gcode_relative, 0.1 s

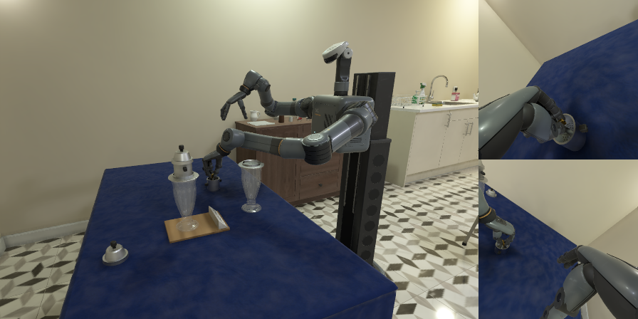R 518 -219 1050, 0 0 -100, 100 0 0, 96, tips 17 -13 122, 29 106 123, 6 107 125, -18 107 121. L 662 14 824, 3 -6 -100, -79 60 -6, 0, tips 16 -40 124, 24 -56 125, 6 -56 124, -14 -43 56. Base. Camera 758 1176 1232, -18 -94 -28, -98 19 -1

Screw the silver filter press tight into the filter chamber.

T2 G91 G1 X0.3 Y0.6 Z0.0 A0.0 B0.1 C-8.8 S0.0
